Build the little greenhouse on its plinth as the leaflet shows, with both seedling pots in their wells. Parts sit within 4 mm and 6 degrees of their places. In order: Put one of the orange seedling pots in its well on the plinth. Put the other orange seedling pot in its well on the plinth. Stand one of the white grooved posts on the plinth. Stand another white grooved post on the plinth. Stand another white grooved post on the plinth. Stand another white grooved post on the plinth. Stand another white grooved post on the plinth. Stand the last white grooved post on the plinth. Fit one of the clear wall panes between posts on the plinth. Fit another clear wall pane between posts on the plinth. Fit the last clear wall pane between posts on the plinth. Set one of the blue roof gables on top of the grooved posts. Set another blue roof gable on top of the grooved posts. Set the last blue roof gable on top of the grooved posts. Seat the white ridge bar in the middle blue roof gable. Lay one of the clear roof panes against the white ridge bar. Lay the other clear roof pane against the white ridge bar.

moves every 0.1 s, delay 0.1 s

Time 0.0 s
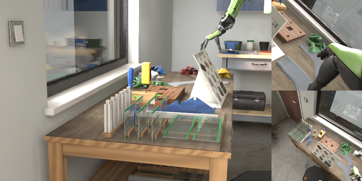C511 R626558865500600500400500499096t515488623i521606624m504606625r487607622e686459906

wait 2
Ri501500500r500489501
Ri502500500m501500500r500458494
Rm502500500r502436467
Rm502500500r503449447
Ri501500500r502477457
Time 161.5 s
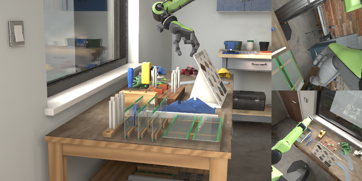C511 R554540640497581442600500495034t515522624i524571625m506571625r490540566e592468672

B572497451
B570497452
B569497454
B565497456
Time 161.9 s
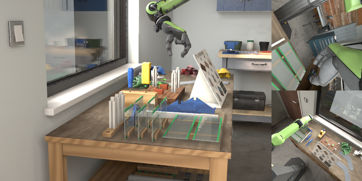C511 R543541634489581443598500481034t515522624i524571625m506571625r490540566e587468661

B561497459
B557498462
B552498467
B545498470
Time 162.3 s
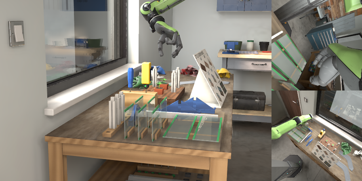C511 R535541631482581445595500469034t515522624i524571625m506571625r490540566e581468653

B538499475
B530499481
R501500501 B522499486
R501499500 B514499491
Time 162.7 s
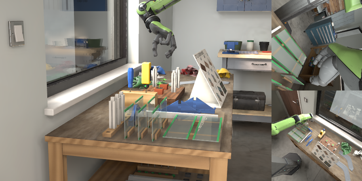C511 R529541630479581446593500463034t515522624i524571625m506571625r490540566e577468649

R501499500 B506499497
hold
hold
hold
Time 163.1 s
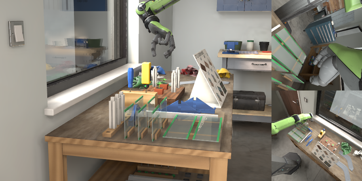C511 R529541629479581446593500463034t515522624i524571625m506571625r490540566e577468648

hold
hold
R497503500503506498500 B500500500
R494507502506513495500
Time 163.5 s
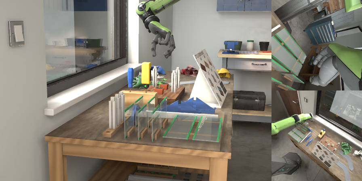C511 R528541630478582448592499460034t515522624i524571625m506571625r490540566e577468648

R491510503508519493500
R489511503509523492500
R488511502509525492500
R489510502508526492500
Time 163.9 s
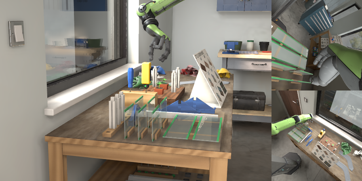C511 R525545631474590464577497436034t515522624i524571625m506571625r490540566e577470649

R490509503507526491500
R490509503506526491500
R489508501504526491500
R489508501503526491500
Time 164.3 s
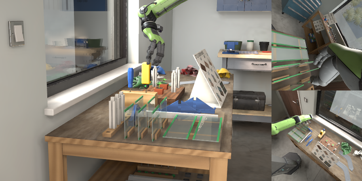C511 R520550633478596485542496409034t515522624i524571625m506571625r490540566e578470650

R489508501503526491500
R489507500502527492500
R489506500500527492500
R489505500499527492500
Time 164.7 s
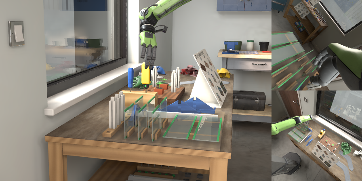C511 R516553634485599494508496400034t515522624i524571625m506571625r490540566e579471651

R489505499499528491500
R488505499498528491500
R488504499496528492500
R488503499495527493500
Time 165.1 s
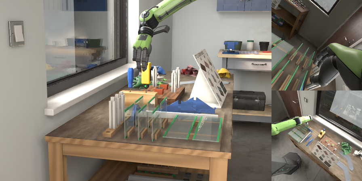C511 R511555633498600495461494408034t515522624i524571625m506571625r490540566e580473652

R487503499495527493500
R487502499494527493500
R486502499493528493500
R486501499492528494500
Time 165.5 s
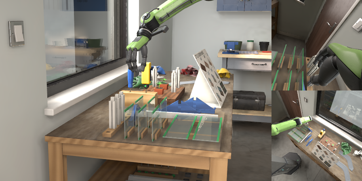C511 R505556633505599485427494432034t515522624i524571625m506571625r490540566e580474653

R486501500491527494500
R486500500490527495500
R485499500489527495500
R485499501488527495500
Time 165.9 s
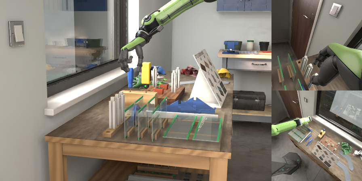C511 R499556632504595469406494468034t515522624i524571625m506571625r490540566e581476654

R485498502488527496500
R485498503488526496500
R486497503487525497500
R487497503488522498500
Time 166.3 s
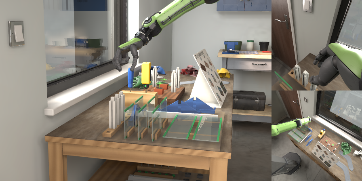C511 R492555633494587451400497507034t515522624i524571625m506571625r490540566e582477654

R490498502491517499500
R494499502494511499500
R497499501497506500500
hold
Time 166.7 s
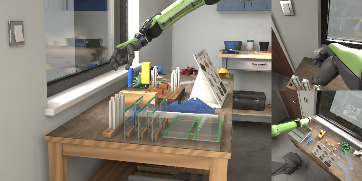C511 R489554633486582445403500525034t515522624i524571625m506571625r490540566e582478654

R500500500500500500500
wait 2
R500503500e500504500
R500509500e500510500
R500516500e500517500
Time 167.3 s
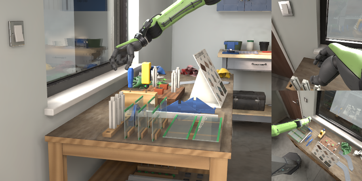C511 R489555633486582445403500525034t515522624i524571625m506571625r490540566e582480654

R500522500e501522501
R500527500e502526501
R499528499e502527501
R499526499e501525501
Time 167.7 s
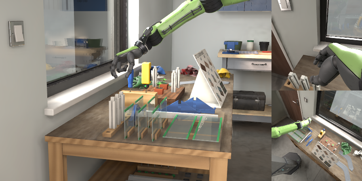C511 R489566633485582445403500526034t515522624i524571625m506571625r490540566e582490655

R499523500e500523500
R498522500e500522500
R498523500e500523500
R499523500e500523500
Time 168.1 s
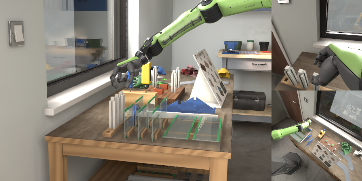C511 R489576633485582445403499526034t515522624i524571625m506571625r490540566e582500655

R499524500e500523500
R499523499e500523500
R498522499e500522500
R498518500e499519499
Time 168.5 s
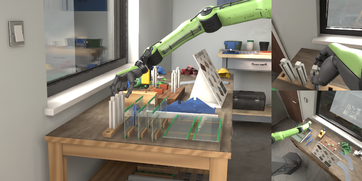C511 R489586633485582445403500526034t515522624i524571625m506571625r490540566e582510655

R499512500e499513499
hold
hold
Rt500501500i500499500
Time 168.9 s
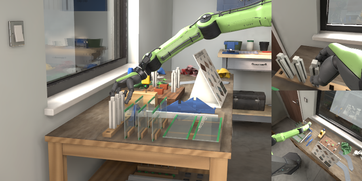C511 R489590633486582445403500525034t515522624i524571625m506571625r490540566e582513654

Rt500505500i500495500m500496500
hold
Rt500505500i500495500m500496500
Rt500505500i500495500m500496500
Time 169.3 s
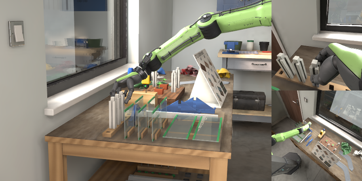C511 R489590633486582445403500525027t515526624i524567625m506568625r490540566e582513654

Ri500495500m500496500
Rt500499500i500499500m500496500
Rm500498500
Rt501506498i499497499r500500499
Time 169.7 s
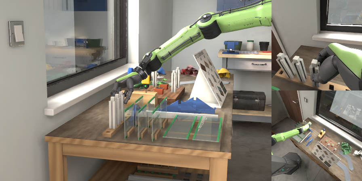C511 R489590633486582445403500525022t515527625i524564626m506564625r490540566e582513654

Rt501512497i499494499m500498499r500500497
hold
Rr500500497
Rt501509498r500500497
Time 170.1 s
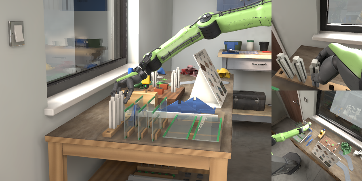C511 R489590633486582445403500525020t515529624i524563626m506564625r490540563e582513654

Rm500497498
Rr500500497
hold
R500498500m500497499r500501497
R500494500e500494500
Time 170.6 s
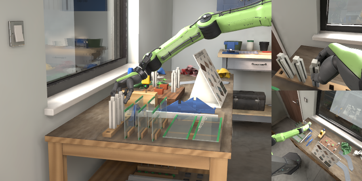C511 R489590633486582445403500525020t515529624i524563626m506564625r490541559e582513654

R500487500e500488500
R501481500i499494498r500501498e500482500
R501476500e500478500
R501473500e499475499
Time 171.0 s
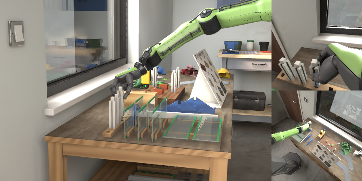C511 R489582633486582445403500525020t515529624i524563626m507564625r490542556e582506654

R501472500e499475499
R502474499e499476499
R502476499e500477500
R502477500e500479500
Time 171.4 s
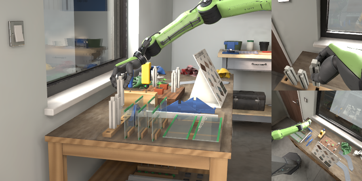C511 R488571633487582444403501525020t515529624i524563626m507564625r490542556e581495654

R502476500e500478500
R502476500e500478500
R502476500e500477500
R502475500e500477500
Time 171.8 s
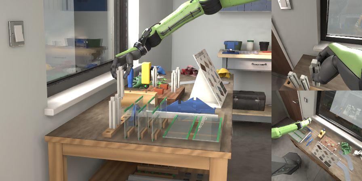C511 R489561633487582444403501525020t515529624i524563626m507564625r490542556e582485654

R502476500e500478500
R502476499e500478500
R502476499e500478500
R502477500e500478500
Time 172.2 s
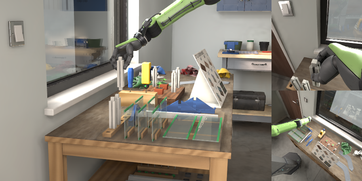C511 R489551633487582444403501525020t515529624i524563626m507564625r490542556e581475654

R502481500e501481501
R502487500e502486502
R501493500
hold
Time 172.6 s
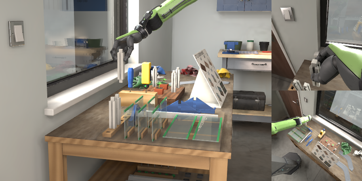C511 R489546633486582445403500525020t515529624i524563626m507564625r490542556e582469654

hold
hold
hold
R498489501499498499500
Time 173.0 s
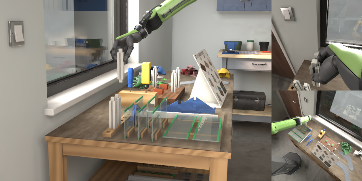C511 R489546633486582445403501525020t515529624i524563626m507564625r490542556e582469654

R496478503498495498500
R495470503497493496500
R496468502497493495500
R498474501498494496500
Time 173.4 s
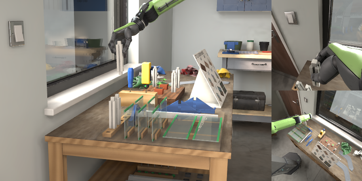C511 R487534634495580441402506517020t515529624i524563626m507564625r490542556e579464652

R499482501499496497500
R500491500
R500496500
R500499500499500500500
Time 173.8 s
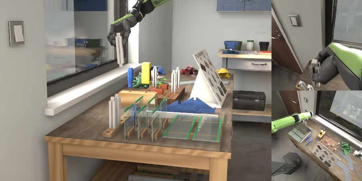C511 R487530634499580440401509513020t515529624i524563626m507564625r490542556e578463650

hold
hold
hold
B496500502
B489500506
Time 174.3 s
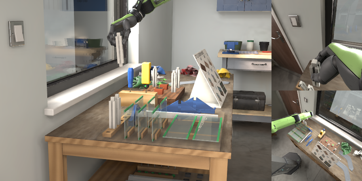C511 R487530634499580440401509513020t515529624i524563626m507564625r490542556e579463651

B481500510
B473500514
B465499518
B458499522
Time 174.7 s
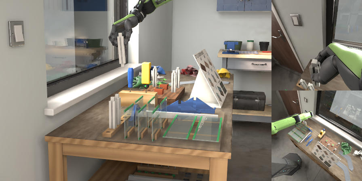C511 R490530635501580440401509510020t515529624i524563626m507564625r490542556e582463655

R501499500 B452499525
Rt502508498r500501500 B446499527
B441498531
R501499501 B437498533
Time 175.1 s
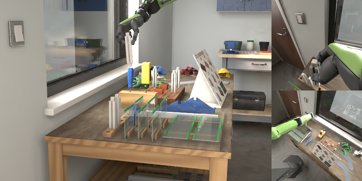C511 R498530638506580440400509502020t515529624i524563626m507564625r490543556e588463666

B434498534
B431498535
R500500500 B429497538
B428497538
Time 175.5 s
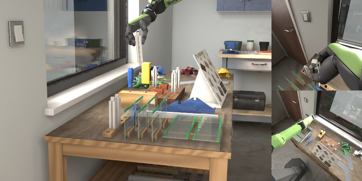C511 R509530643512580441401509492020t515529624i524563626m507564625r490543556e595463680

B428497536
B428498536
B431498535
B434498535
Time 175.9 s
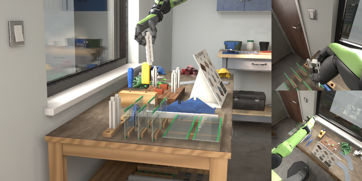C511 R519529649519580442402509481020t515529624i524563626m507564625r490543556e601463696

B437498534
B442498531
B447498527
B453498523
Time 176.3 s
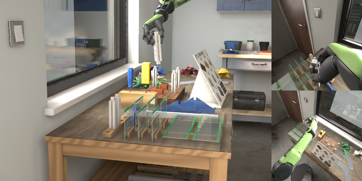C511 R528529655524580445405509471020t515529624i524563626m507564625r490543556e604463709

B459499520
B466499516
R500500500 B474499513
B482499509
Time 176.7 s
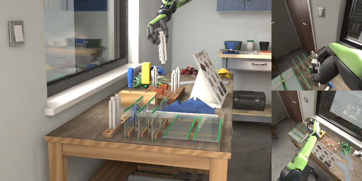C511 R532529660528579446407509465020t515529624i524563626m507564625r490543556e605463717

B489499505
B496499500
B500499491
R500500499 B501499478
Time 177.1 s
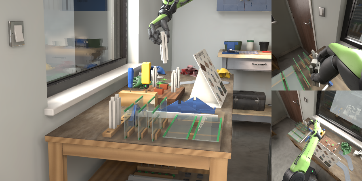C511 R533529663528580446407509465020t515529624i524563626m507564625r490543556e605463721

R500500501 B500499465
B500499452
R499499504 B500499441
R499499503 B500499433
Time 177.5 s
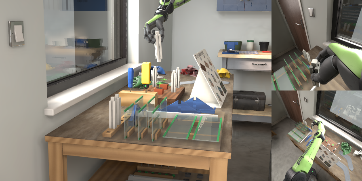C511 R525530687521580444403509476020t515529624i524563626m507564625r490543556e604463738

R500500501 B500499428
B500499424
B500499425
B499499428
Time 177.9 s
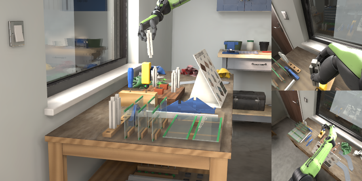C511 R519530733508580440400509498020t515529624i524563626m507564625r490543556e608463766

B499499434
B499499442
B499499452
R500499498 B499499464
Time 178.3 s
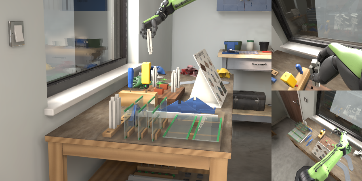C511 R523530774497580439402509517020t515529624i524563626m507564625r490543556e615463788

B500499476
R500500498
R499500496
hold
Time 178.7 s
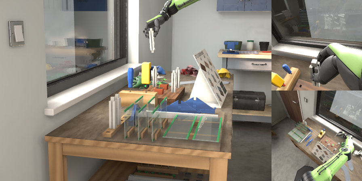C511 R525530786493579440403509522020t515529624i524563626m507564625r490543556e617463793

hold
hold
hold
R498508498502501503500 B500500500
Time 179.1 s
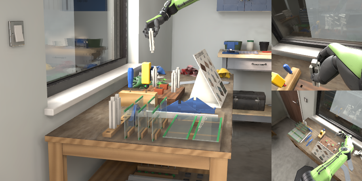C511 R525530785494580440403509522020t515529624i524563626m507564625r490543556e617463793

R497516496503503506500
R497516496503503506500
R498511497502503505500
hold
